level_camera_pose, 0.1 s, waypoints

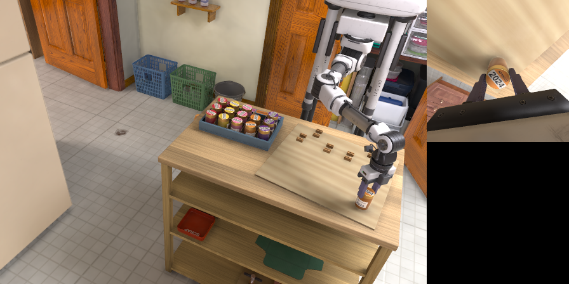R 599 864 886, 0 100 0, 94 0 35, 48. Base. Camera 1783, 4 60 80, 100 -6 0
R650716471500600500594500535048 B500500500

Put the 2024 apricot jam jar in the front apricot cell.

R650714472500600500594500535038
